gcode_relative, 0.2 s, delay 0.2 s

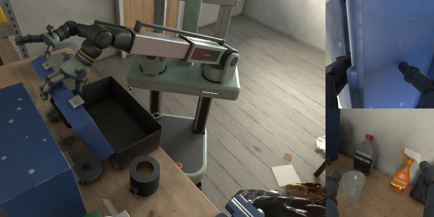R 267 -705 1079, 90 -43 -7, -39 -86 33, 126, tips 0 -75 146, 12 74 147, -12 74 147. L 624 -401 1154, 52 -51 -69, -49 48 -73, 63, tips 0 41 146, 12 -40 147, -12 -40 147. Camera 1190 -8 1708, -72 -6 -69, -13 99 6

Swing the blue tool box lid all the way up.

T2 G91 G1 X-2.4 Y2.5 Z18.2 A0.0 B0.0 C0.0 S101.4
T2 M100 (thumb) 0.0 23.8 0.0
T2 M100 (index) 0.0 -23.4 0.0
T2 M100 (middle) 0.0 -24.4 0.0
